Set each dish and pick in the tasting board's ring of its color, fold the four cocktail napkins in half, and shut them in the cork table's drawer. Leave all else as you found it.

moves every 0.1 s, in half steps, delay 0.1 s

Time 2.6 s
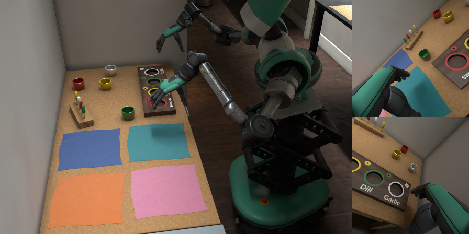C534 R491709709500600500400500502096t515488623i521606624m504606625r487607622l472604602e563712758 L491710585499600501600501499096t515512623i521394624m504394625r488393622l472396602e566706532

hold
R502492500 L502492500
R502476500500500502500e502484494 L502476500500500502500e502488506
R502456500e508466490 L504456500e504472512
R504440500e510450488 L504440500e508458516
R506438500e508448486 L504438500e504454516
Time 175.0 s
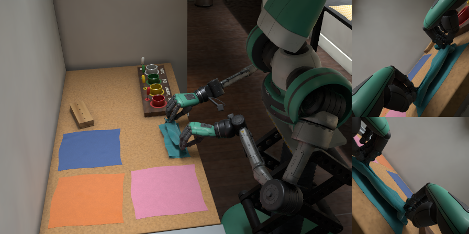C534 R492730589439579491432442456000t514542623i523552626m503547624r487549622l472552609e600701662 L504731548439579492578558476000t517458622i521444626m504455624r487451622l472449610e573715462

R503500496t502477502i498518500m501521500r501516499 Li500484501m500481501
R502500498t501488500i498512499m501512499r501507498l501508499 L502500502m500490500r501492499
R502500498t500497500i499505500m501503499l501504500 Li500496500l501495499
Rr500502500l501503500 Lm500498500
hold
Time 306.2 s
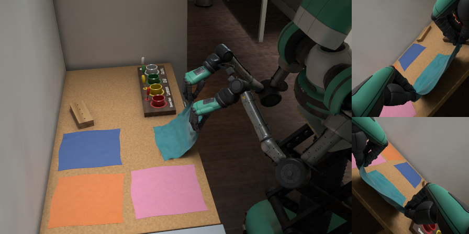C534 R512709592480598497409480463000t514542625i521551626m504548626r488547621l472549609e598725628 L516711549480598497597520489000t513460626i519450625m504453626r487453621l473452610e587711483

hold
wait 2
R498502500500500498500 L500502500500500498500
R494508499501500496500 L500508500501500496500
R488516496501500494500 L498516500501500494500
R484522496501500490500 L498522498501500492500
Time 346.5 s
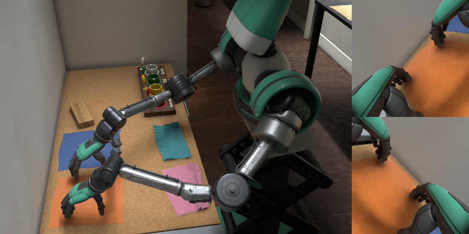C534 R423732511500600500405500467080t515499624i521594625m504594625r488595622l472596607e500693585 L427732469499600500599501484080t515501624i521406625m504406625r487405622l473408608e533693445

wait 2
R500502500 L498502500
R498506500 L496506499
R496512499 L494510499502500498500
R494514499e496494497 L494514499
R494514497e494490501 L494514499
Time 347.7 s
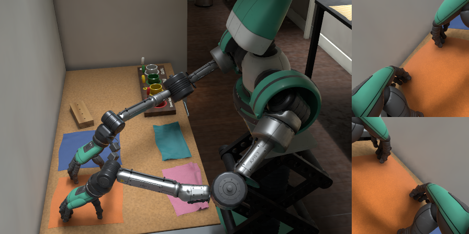C534 R421736511500600500405500468080t515499624i521594625m504594625r488595622l472596607e500692585 L425736469499600501599501484080t515501624i521406625m504406625r487405622l473408608e532693447

hold
L500498500
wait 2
R500500500
R500504500 L500502500
R500506500 L500506500
R502508500 L500508500
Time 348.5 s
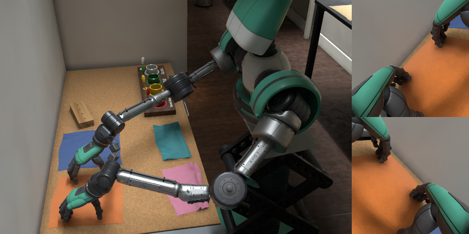C534 R421737511500600500405500468080t515499624i521594625m504594625r488595622l472596607e500692585 L425737468499600500599501484080t515501624i521406625m504406625r487405622l473408608e532693447

R502506500 L502508500
R502508500 L502506500
R500508500 L500508500
R500510500 L500508500
L500508500m500500501
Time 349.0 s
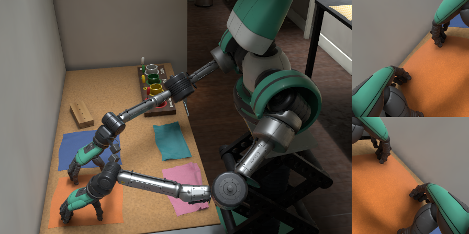C534 R422737511499600500405499468080t515499624i521594625m504595625r488595622l472596607e500692584 L425738469498600500599502484080t515501624i521406625m504406625r487405622l473408608e532694447

L500510500
hold
R500508500t501500501
Rm500499501
hold
Rt501499500 Lt500499501
Rm501500501
Rm501500500r500498500l500499501 Lm501499501
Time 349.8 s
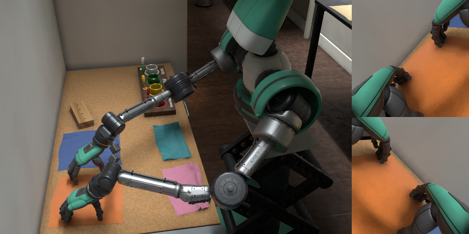C534 R421737511499600500405499468079t515500625i521594625m504594626r488595622l472596607e500692584 L425738469498600500599502484080t515501624i521406625m504406625r487405622l473408608e532694447

Rt501504501i500497501m500498500r500494500l500495502 Lt501499500
Rt501511501i500494501m500497500 L500510500t500497499i500506500m500505500r500504500l500506501
R500510500500500498500t501518501i500490501m500494500 Ll500506501
Rt501520500i500491500 Lt500496500i500506500r500504500l500505501
Ri500493500r500499500 Lt500493500i500506500m500505500r500504500l499500499
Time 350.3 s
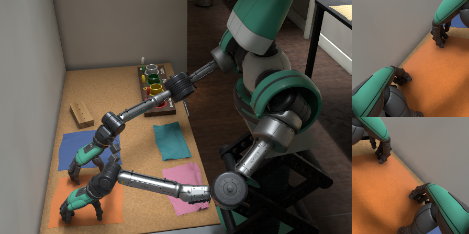C534 R422737511500600500405500467071t514504625i521588626m504592625r488589622l472591609e500692584 L425738469498600500599502484076t515500624i521411625m504407625r487408622l473416611e532694448

Rt501517499i500493499m500495499r500498500l501498500 Lt500493500i500506500r500504500l499498498
R498510500t502517498i500492499m500494499r500495500l501496500 L500510500i500506500m501501500r500504500
Rt502517498i500492499m500494499r500494500l500494500 Lt500493500i500505500r500505500
Rt502519497i500491499m500492500r500491500l500492500 Lt500493500i500505500r500505500l500502499
Rt502519497i500490499m500491500r500490500l500491500 Lt500492500r500505500l500506500
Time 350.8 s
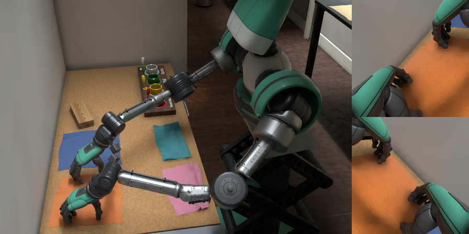C534 R422737511501600500405500467050t515516624i521579625m504584624r488584622l473585609e500692584 L425738469498600500599502484069t514496624i521417625m504407625r487414622l473415609e532694448

Rt501517497i500489499m500491500r500491500l500491500 Li500505500r500505500l500506500
Rt501511497i500488498m500491499r500491500l500492500 Lt501493500i500505500r500505500l500506500
Rt500508498i500488498m500492499r500492500l500492500 L502510500t501493501r500505500l500506500
Rt500506498i500488498m500493499r500493500l500493500 Lt501493501i500505500r500505500l500506500
R502510502i499490499m500494500r500495500l500495500 Li500501500r500505500l500506500
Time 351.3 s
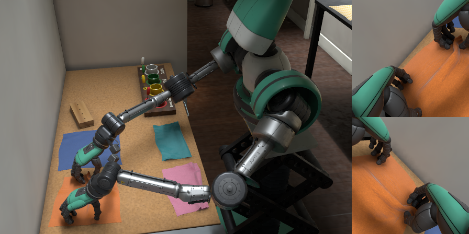C534 R421738510499600499405499467017t516537620i521569624m504570624r488570622l473572609e500692584 L424738469498600501599502484064t514492624i521419625m504408625r488422622l473425609e532694448

Rt500504500i499491499m500495500r500496500l500496500 L500510502i500499500r500505500l500505500
R502510502t500504500i499491499m500496500r500496500l500496500 Lt501496500i500502500m500501500r500495500l500490500
R502512502t500504500i500491498m500497500r500496500l500496500 Lt501488499i500506499m500504500
Rt500504499i500489498m500496500r500496500l500496500 Lt502480498i500510499m500506500
Rt500504499m500496500r500496500l500496500 L500508502t502478497i500512499m500507500r500498500l500497500
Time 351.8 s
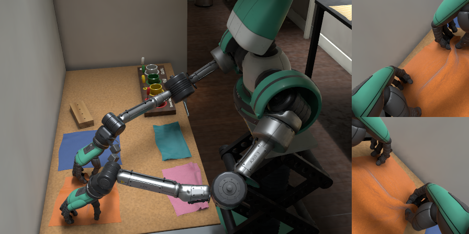C534 R421737510499600499405499467006t516543620i521565625m504563624r488563622l472565609e500692584 L425738469499600500599501484060t514490624i521422625m504408625r488420622l472419609e531694448

Ri499489498 Lt502479497i500510499m500509500r500502500l500502500
Rt500503499m500497499r500497500l500497500 Lt501485497i500509499m500511500r500506500l500506500
R504512503t500503499i499489497m500497499r500497500l500497500 L502508500t501491498i500508499m500511500r500508500l500507500
Rm500497500r500497500 Lt500493499i500506499m500511500r500507500l500506500
Rt500503500i500490497l500498500 L504510501t500495499i500505499m500511499r500506500l500505500
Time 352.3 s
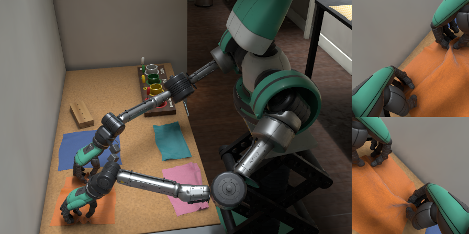C534 R421737510499600499405499467000t516546619i520561625m504558623r488558622l472559609e500692584 L424738469498600501599502484022t516463621i521438623m504415625r488427622l472425609e531694448

Rr500498500 Lt500496499i500504499m500511499r500504500l500505500
R504510503t500504499i500489497m500497499l500498500 Lt500496499i500504500m500510499r500504500l500505500
Rt500504499r500498500 L502510498m500509500r500503500
Rl500498500 Lt500497500i500503500m500508500r500503500l500503500
Rt500505498i499488497m501496499 L504510499t500497500i500503500m500509500r500503500l500503500
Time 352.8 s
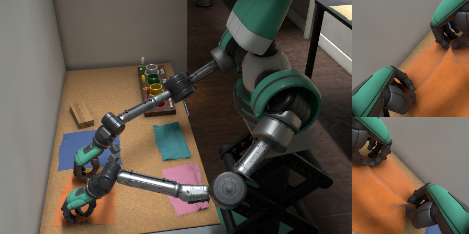C534 R421737510499600499405499468000t516546620i521560625m504558624r488555622l472557609e500692584 L424738470498600501599502484011t516458620i521443623m504421624r488432622l472431609e532694448

Rr500499500 Li500503499r500503500
Rt500506498l501499500 L504512499t500496499i500504499m500509499r500503500l500503500
Ri500488496m500497499r500498500l501498500 Lm500509499r500503500
Rt500507498i500487496m500497499 Lt500496498l500502500
Rm500496499 Lt500495498i499504499m500508499l500502500
Rr500499500 Lm500507499r500501500
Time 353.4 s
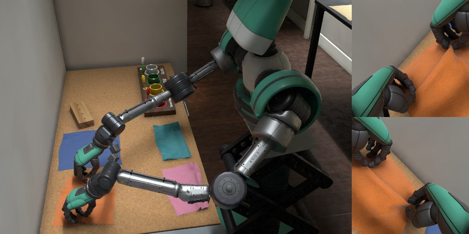C534 R421737510499600499405499468000t517547620i521560626m504556624r488553622l473555609e500692584 L424738470498600501599502484007t516457620i521445623m504425625r488437622l472435609e531694448

Rt500508497i499486495m500496499r500499500l500499500 Li499505499
Rr500498500 Lm500507499r500501500
Rl500499500 Lt501495498r500501500l501501500
R504512503m500496498l500499500 Li500505498m500507499r500501500
Ri500485495 Lt501494498i500506498r500501500l500502500
Lm501505500r500501500
Li500507498m500503500r500502500
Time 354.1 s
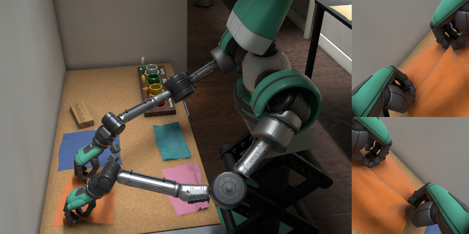C534 R421737510499600499405499468000t517547621i521560626m504554624r488551622l473553609e500692584 L424738470498600501599502484002t516456620i520445624m504433623r488439622l472438609e531694448

Lt501494498l500501500
Rt500509496 Li500508497r500502500l500501500
Lt501495499m500502500r500502500l500502500
Li499508498
hold
R504510501 L504510499t501494498i499509497m500501500r500501500l501502500
Re496496503 Li500510497m500502500r500502500
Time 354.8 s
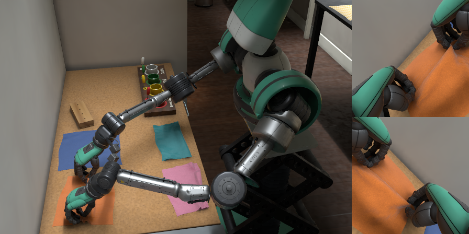C534 R421737510499600499405499468000t517547621i522559626m504554624r488551622l473553609e500692584 L424738470498600501599502484000t515453620i520445625m504436624r488442622l472440609e531694448

R504506501l500499500 L502508498t502493498l500502500
R504504501 L502506498t500508505i500498501m500501502r500505500l500504500
Lt500507504i500498500m500502501r500506500l500505500
Lt500504503m500503501r500506500l500505500
R500500500500500500500 L500500500500500500500t500498501m500505500r500506500l500505500
